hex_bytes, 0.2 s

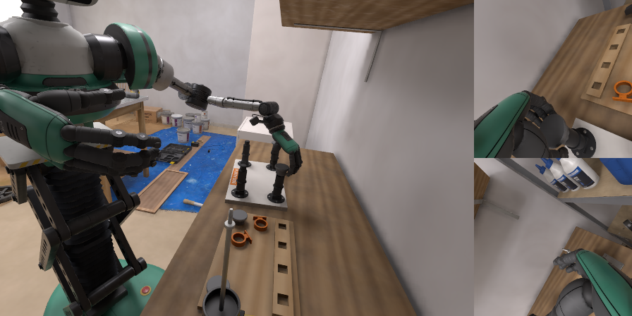R -136 93 303, 72 3 69, 63 39 -67, 96, tips 15 -12 123, 21 106 124, 4 106 125, -13 107 122, -28 104 102. L 195 357 715, 0 100 0, -73 0 68, 48, tips 15 -15 124, 21 -79 125, 4 -78 125, -13 -79 122, -28 -81 109. Base. Camera 503, 4 42 91, 100 -9 0

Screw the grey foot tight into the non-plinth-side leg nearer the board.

8008008008008008000008008008008008008008008008008008008008008008007FC8048057FA7F536C7E7800800800800800800800800800800800800800800800800800800
